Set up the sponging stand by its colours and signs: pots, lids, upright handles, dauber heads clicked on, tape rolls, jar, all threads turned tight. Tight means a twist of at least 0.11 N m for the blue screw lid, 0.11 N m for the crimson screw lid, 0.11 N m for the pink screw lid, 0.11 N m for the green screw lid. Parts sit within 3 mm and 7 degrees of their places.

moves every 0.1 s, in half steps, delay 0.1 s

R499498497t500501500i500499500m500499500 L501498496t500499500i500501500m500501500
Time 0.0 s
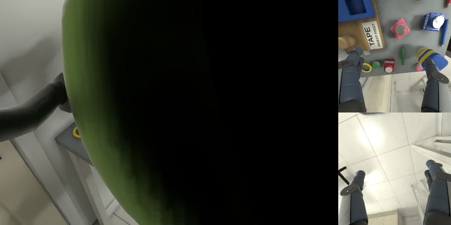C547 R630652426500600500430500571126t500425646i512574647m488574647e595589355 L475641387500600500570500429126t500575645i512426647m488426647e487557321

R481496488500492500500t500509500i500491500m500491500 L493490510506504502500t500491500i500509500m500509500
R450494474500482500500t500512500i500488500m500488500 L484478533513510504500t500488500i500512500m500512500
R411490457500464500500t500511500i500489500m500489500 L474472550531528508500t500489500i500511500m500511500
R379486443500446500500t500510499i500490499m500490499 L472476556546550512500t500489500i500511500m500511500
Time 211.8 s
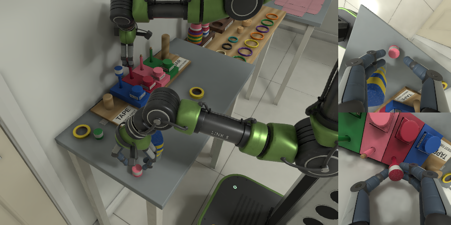C547 R466643451497600495497495400018t500482643i512518646m488518646e551573431 L480658349500600500400500504037t500527645i512473647m488473647e581609330

hold
R506516500
R506510500
R506504500
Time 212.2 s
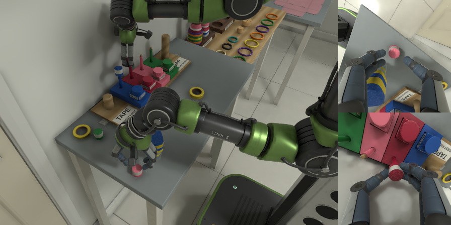C547 R466643451498600495497495400018t500482643i512518646m488518646e551573431 L479658349500600500400500504037t500527645i512473647m488473647e581609330

R506500500
hold
hold
hold
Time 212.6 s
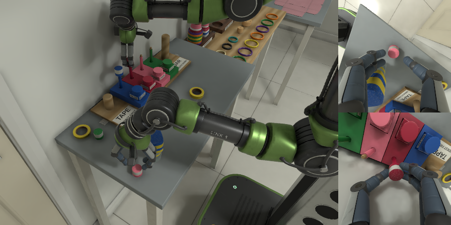C547 R466643451498600495497495400019t500482643i512518646m488518646e552574431 L479658349500600500400500504037t500527645i512473647m488473647e581609330

hold
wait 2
L502514501
L502528501
L502540501
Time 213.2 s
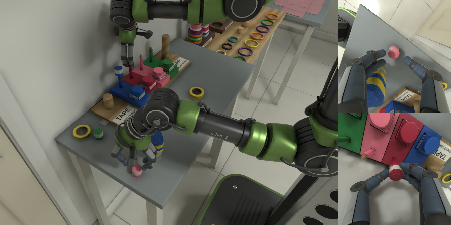C547 R466643451498600495497495400019t500482643i512518646m488518646e552574431 L479660349500600500400500504037t500527645i512473647m488473647e581609329

L502542501
L502538501
L502530501
L504520501
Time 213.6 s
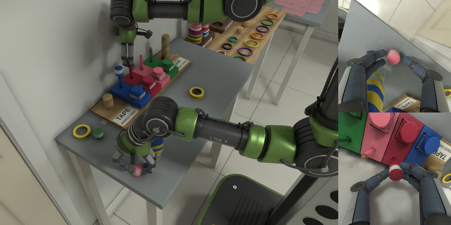C547 R466643451498600495497495400019t500482643i512518646m488518646e552574431 L479667349500600500400500503037t500527645i512473647m488473647e581609329

hold
hold
hold
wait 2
Rt500520491i500482493m500482493 Lt500497500i500504500m500504500
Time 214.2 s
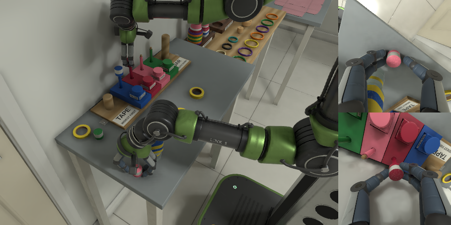C547 R466643451498600495497495400019t500482643i512518646m488518646e552574431 L479668349500600500400500504036t500527645i512474647m488474647e582609329

Rt500507497i500493498m500494498 Lt500496500i500505500m500505500
Rt500499500i500501500m500501500 Lt500496500i500505500m500505500
Rt500498500i500502500m500502500 Lt500496500i500505500m500505500
Rt500498500i500503500m500503500 Lt500496500i500505500m500505500
Rt500497500i500504500m500504500 Lt500496500i500505500m500505500
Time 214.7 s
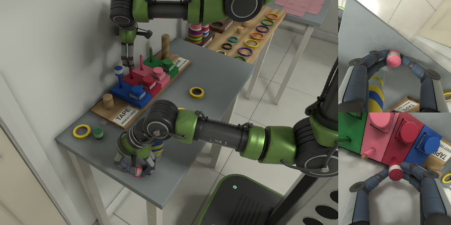C547 R466643451498600495497495400024t500480644i512521646m488520646e552574431 L479668349500600500400500504026t500522645i512479647m488479647e582609329

Rt500493501i500506500m500507500 Lt500501500i500502500m500505500
Rm500505500 L503498499t500495499i500504499m500504499
Rt500496501 Lt500483493i500513495m500512495
Rt500498501 Lt500472487i500520492m500519492
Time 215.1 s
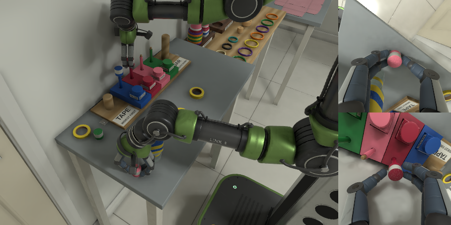C547 R466644451498600495497495400036t500473645i512526646m488526646e552574431 L479668349500600500400500504021t500520645i512482646m488483647e582609329

R504492499 L503494499t500479491i500516494m500516494
R510470501500498500500 L507468498500498500500i500517494m500516494
R525448501500494500500 L513438493i500518493m500517493
R559450506500480500500 L524408489500496500500
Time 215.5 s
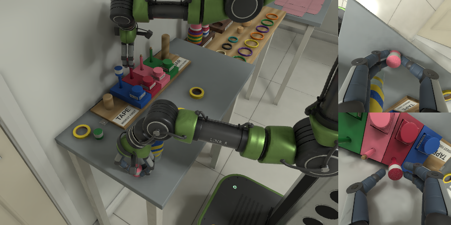C547 R466641451498600495498495400038t500472645i512527646m488527646e554576430 L480665349500600500400500503019t500519644i512482646m488483646e582609329

R596468507502466501500 L535392482500494500500
R629486509502450501500 L543380490500490500500
R655494513504434501500 L548370515501488498500t500478490i500520492m500519492
R672498514504420499500 L541380555501486498500t500475489i500522491m500521491
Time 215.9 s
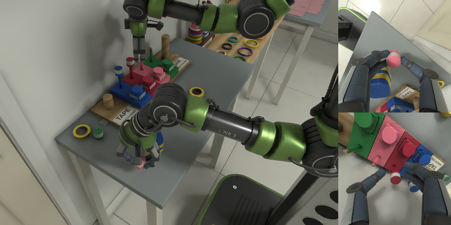C547 R481636452499600496517496402038t500472645i512527646m488527646e574594430 L485648347500600500400500499019t500519644i512482646m488483646e586608328

R679500516506410500500 L527412601501484498500t500472486i500524489m500524489
R680508515506406500500 L513448638499482497500
R675518515506410500500 L502476662501482498500
R658534512504424501500 L497490671501480498500t500473487
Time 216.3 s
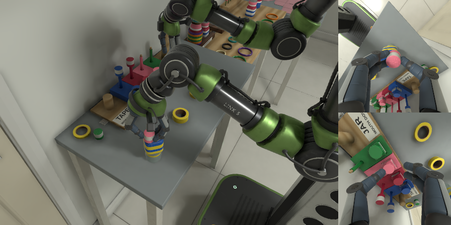C547 R513637455500600499567499426038t500472645i512527646m488527646e606608429 L489634367501600500401501489019t500518644i512482646m488483646e575609328

R625548510504442501500 L496496675501480498500
R586550506502462501500 L494498674501480498500
R547534502 L494498674503480499500
L492498672503478499500
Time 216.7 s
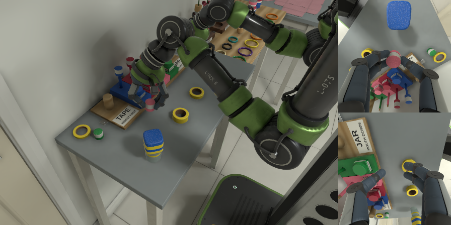C547 R529644456500600500584500445038t500472645i512527646m488527646e625610426 L487634391501600500402501479019t500518644i512482646m488483646e559609341

L492498672503478499500
L494496672503480499500
L495496670503480499500
L495496670501482498500
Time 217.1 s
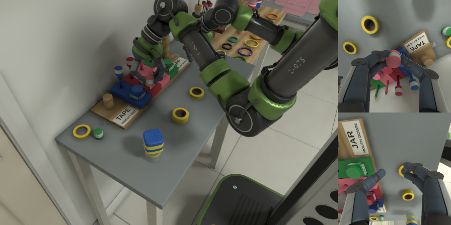C547 R530645456500600500585500447038t500472645i512527646m488527646e626610426 L486634424502600501406502466019t500518644i512482646m488483646e548604361

L495496670501482498500
L487496668502484501500
L473496659502486501500
L458496642502488501500
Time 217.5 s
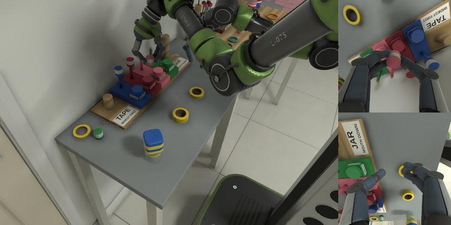C547 R530645456500600500585500447038t500472645i512527646m488527646e627610426 L484634448503600501409503458019t500518644i512482646m488483646e539590384

L442496610503490499500
L441496574
L458498535
L477498512
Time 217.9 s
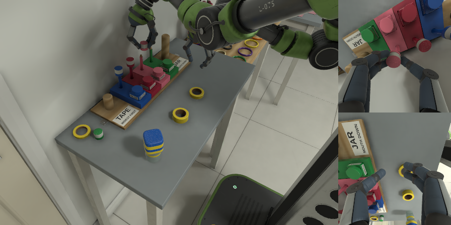C547 R530645456500600500585500447038t500472645i512527646m488527646e627610426 L475634467503600501412504453019t500518644i512482646m488483646e531572399

hold
hold
hold
L506504487503500499500
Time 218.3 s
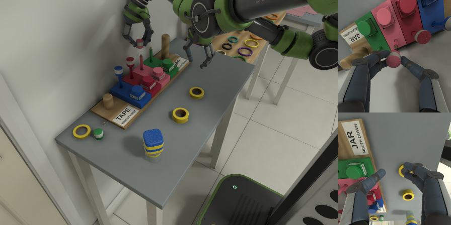C547 R530645456500600500585500447038t500472645i512527646m488527646e627610426 L474633467503600502412504453019t500518644i512482646m488483646e530571399

L509510478504500495500
L509516478
L505520483
L503524490
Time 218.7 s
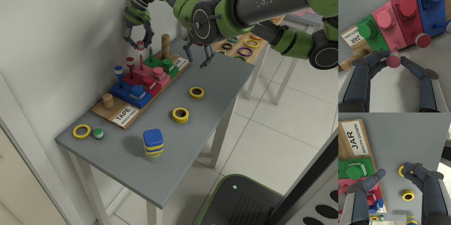C547 R530645456500600500585500447038t500472645i512527646m488527646e627610426 L475636465505600503412506453019t500518644i512482646m488483646e531575396

L502530494
L501528498
L501524498
L501518498
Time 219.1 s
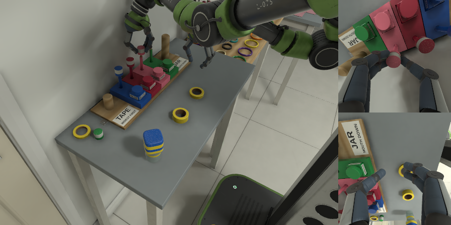C547 R530645456500600500585500447038t500472645i512527646m488527646e627610426 L475640465506600503412506453019t500518644i512482646m488483646e530575396

L501518496
L503522497
L503526497
L503530497t500474488i500525489m500524489
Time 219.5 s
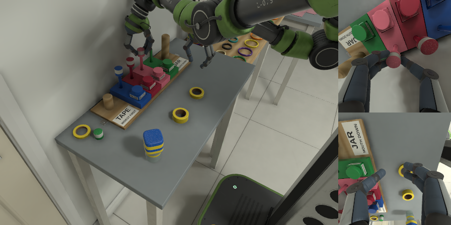C547 R531645456500600500585500447038t500472645i512527646m488527646e627610426 L475642465505600504412506453018t500518644i512482646m488483646e530574397

L502534494t500473486i500523490m500523490
L502532494
hold
hold
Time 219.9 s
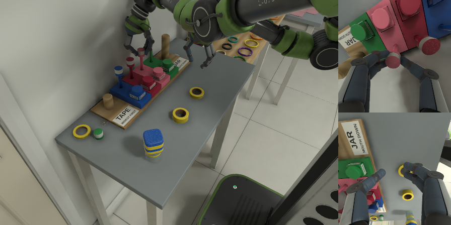C547 R531645456500600500585500447038t500472645i512527646m488527646e626610426 L474643465505600504412506453018t500516642i512481646m488482646e529573398

hold
L505522491
L505514491
L505510491
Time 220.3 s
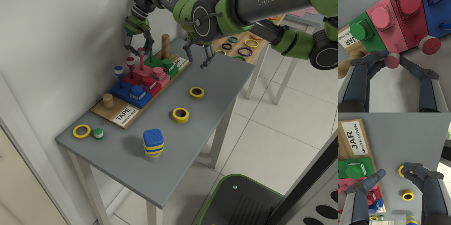C547 R531645456500600500585500447038t500472645i512527646m488527646e626610426 L474643465505600504412506453018t500516642i512480646m488481646e530573397

L504506493
hold
hold
hold
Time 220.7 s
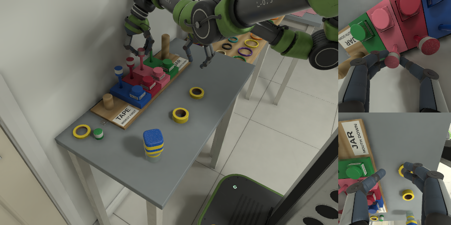C547 R530645456500600500585500447038t500472645i512527646m488527646e626610426 L474642465505600504412507453018t500516642i512480646m488481646e530574397

hold
L504508495
L504518495
L504526495
L504534495
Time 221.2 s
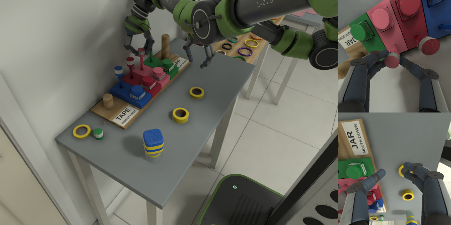C547 R531645456500600500585500447038t500472645i512527646m488527646e626610426 L474643465505600504412506453018t500516642i512480646m488481646e530574397

L504540493
L504542493
hold
hold
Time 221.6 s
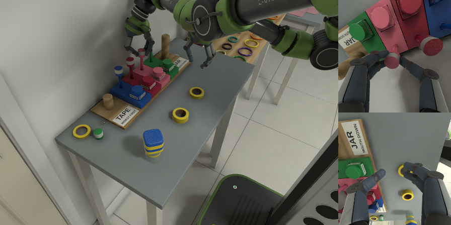C547 R531645456500600500585500447038t500472645i512527646m488527646e626610426 L474644466505600505412507453018t500516642i512480645m488481646e529572398

hold
L503524490
L505514491
L505508491
L505502491
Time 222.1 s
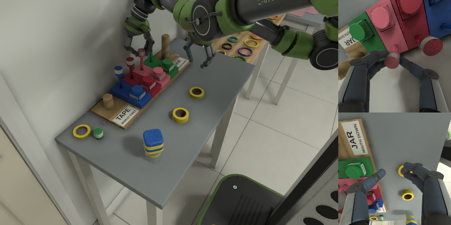C547 R531645456500600500585500447038t500472645i512527646m488527646e626610426 L474644465505600504412507453018t500516642i512480645m488481646e529573398

L504500493
hold
hold
hold
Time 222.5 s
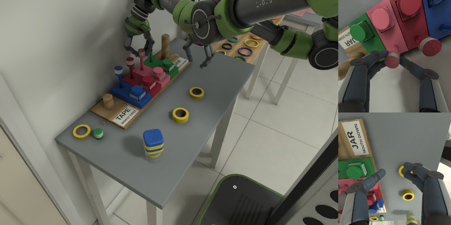C547 R530645456500600500585500447038t500472645i512527646m488527646e626610426 L475643465506600504412507453018t500516642i512480646m488481646e530574397

R501500498 L502502494
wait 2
L501502496t500487495i500513496m500513496
Lt500499500i500501500m500501500
Lt500501500i500499500m500499500
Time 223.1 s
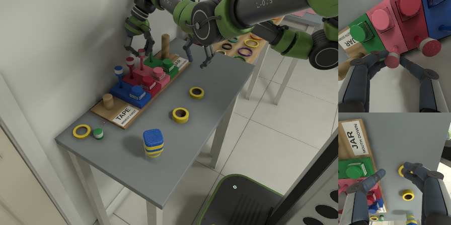C547 R530645456500600500585500447038t500472645i512527646m488527646e626610426 L475643465505600504412507453021t500518643i512479646m488479647e530574397

Lt500502500i500497500m500498500
Lt500503500i500497500m500497500
Lt500503500i500497500m500497500
Lt500503500i500497500m500497500
Lt500503501m500496500
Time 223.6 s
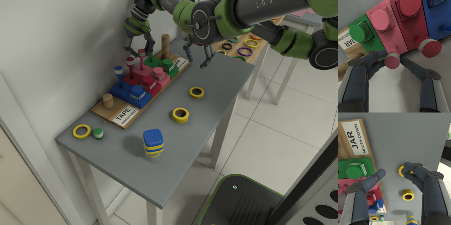C547 R530645456500600500585500447038t500472645i512527646m488527646e626610426 L475644465506600503412506453027t500521643i512476646m488477647e530574397

Lt500504502i500498500
Lt500505502
hold
Lt500503501
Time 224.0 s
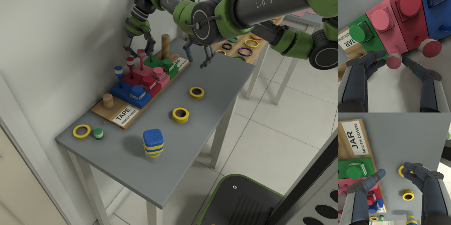C547 R530645456500600500585500447038t500472645i512527646m488527646e627610426 L475644465505600503412506453035t500525644i512474646m488473647e530574397

L504482495
L509454492
L521436486
L539436475
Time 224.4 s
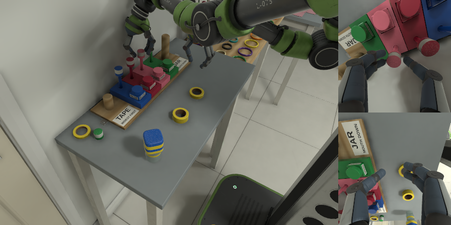C547 R530645456500600500585500447038t500472645i512527646m488527646e627610426 L476639464505600504412506453037t500527645i512473646m488473647e531577395

L543452471
L532474477
hold
hold
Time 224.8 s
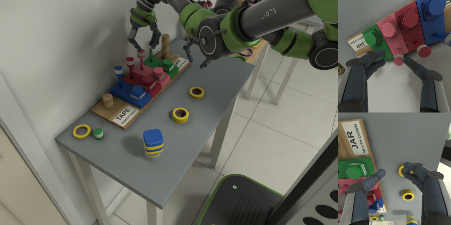C547 R530645456500600500585500447038t500472645i512527646m488527646e627610426 L481633461505600504412506453037t500527645i512473646m488473647e535583391

L501498498
hold
hold
hold
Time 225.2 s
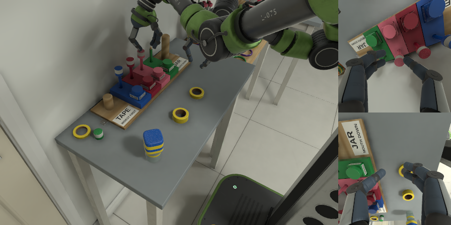C547 R530645456500600500585500447038t500472645i512527646m488527646e626610426 L481633461505600503412506453037t500527645i512473646m488473647e535582391

L501498496
L502498494
hold
L501498496
hold
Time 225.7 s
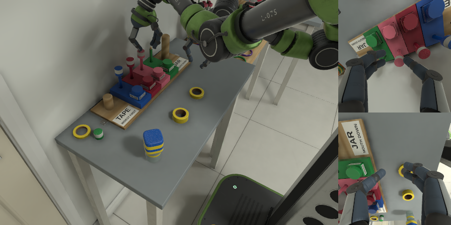C547 R530645456500600500585500447038t500472645i512527646m488527646e627610426 L481633460505600503412506453037t500527645i512473646m488473647e535583391

hold
B500503500
B500513500
B500526501
B500539502
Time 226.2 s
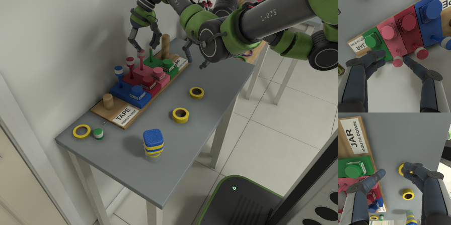C547 R527645451500600499585500447038t500472645i512527646m488527646e623610421 L478632455505600503412506453037t500527645i512473646m488473647e532583386

B499550502
B499557502
B499561502
B500561503
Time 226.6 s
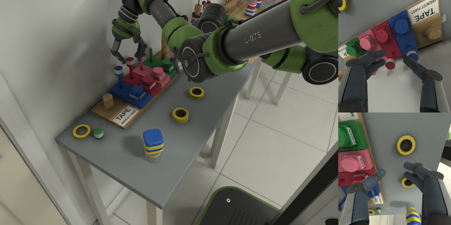C547 R514645430500600500585500448038t500472645i512527646m488527646e610610401 L465633433506600504412507453037t500527645i512473646m488473647e520583365

B500557502
B499550502
B499541502
B500530501
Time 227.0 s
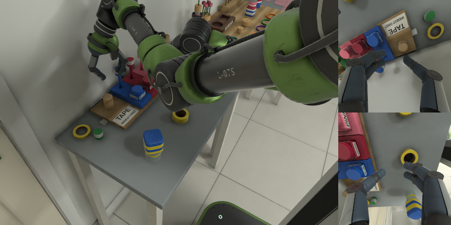C547 R500645408500600500586500448038t500472645i512527646m488527646e598610382 L451632412506600504413507452037t500527645i512473646m488473647e508583345

B500516500
hold
hold
hold
